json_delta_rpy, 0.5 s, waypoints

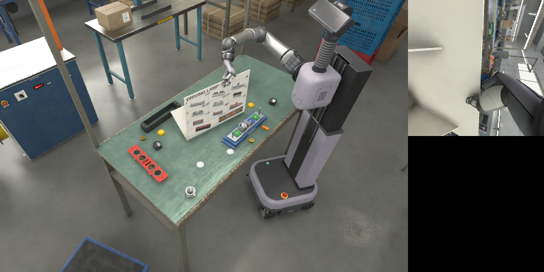R 493 -123 1089, 59 27 -76, -41 91 1, 0, tips 14 32 104, 21 41 105, 5 41 104, -8 36 46. Base. Camera 877 944 1915, -17 -66 -74, -97 24 1

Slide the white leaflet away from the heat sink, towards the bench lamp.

{"arm": {"position": {"x": 31.1, "y": 9.3, "z": -2.9}, "rotation": {"roll": 9.9, "pitch": 4.0, "yaw": 8.1}, "thumb": {"thumb_x": 5.2, "thumb_y": 33.7, "thumb_z": -20.8}, "index": {"index_x": -9.0, "index_y": -20.0, "index_z": -12.0}, "middle": {"middle_x": -2.0, "middle_y": -13.2, "middle_z": -8.2}, "ring": {"ring_x": 0.0, "ring_y": 0.0, "ring_z": -0.1}}}
